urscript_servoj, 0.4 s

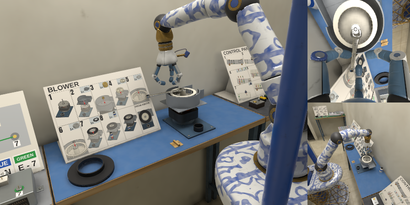R joints -3 32 25 77 -15 78 -116, 540 156 1023, -5 -5 -100, -81 59 1, 36, tips 0 -27 133, 22 13 133, -22 13 133. Torso joints 496. Base. Camera -359 518 1351, 88 -28 -39, -33 -94 -7
servoj([-0.0503, 0.5526, 0.4333, 1.3381, -0.2549, 1.3655, -2.0171])
rq_move(190)
set_thumb([0.000, -0.027, 0.133])
set_index([0.022, 0.013, 0.133])
set_middle([-0.022, 0.013, 0.133])
set_torso([0.496])
set_base([0.000, 0.000, 0.0000])

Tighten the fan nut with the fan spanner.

servoj([-0.1133, 0.6636, 0.4828, 1.2298, -0.3555, 1.4237, -2.2612])
rq_move(187)
set_index([0.023, 0.013, 0.133])
set_middle([-0.023, 0.014, 0.133])
set_base([0.000, 0.000, -0.0002])
